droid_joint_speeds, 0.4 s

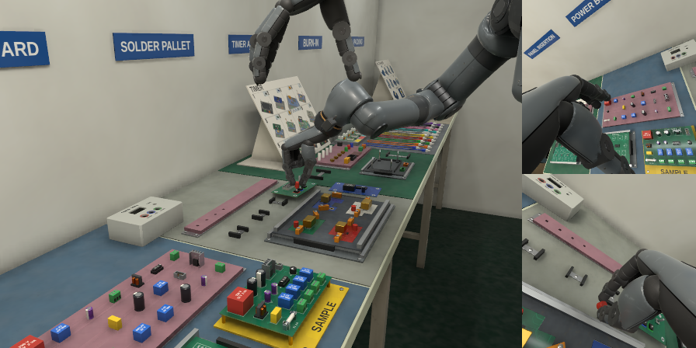R joints 9 49 -37 120 5 -84 81, 519 -256 91, 3 0 -100, 86 -51 3, 0, tips 16 33 124, 24 54 125, 6 44 64, -13 42 57. L joints 55 64 -37 132 57 -96 68, 534 140 363, 0 0 -100, -100 0 0, 96, tips 17 13 122, 29 -106 123, 6 -107 125, -18 -107 121. Torso joints 709. Base. Camera 582 706 401, 2 -96 -30, -100 -2 -1

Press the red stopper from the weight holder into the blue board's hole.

[-0.51, 0.01, -0.12, 0.24, -0.48, -0.16, 0.53, 1.00, 0.000, 0.000, 0.000, 0.000, 0.000, 0.000, 0.000, 0.000, 0.000, 0.000, 0.000, 0.000, 0.00, 0.00, -0.01, -0.02, 0.00, 0.01, -0.01, 0.00, 0.000, 0.000, 0.000, 0.000, 0.000, 0.000, 0.000, 0.000, 0.000, 0.000, 0.000, 0.000, 0.001, 0.000, 0.000, 0.000]
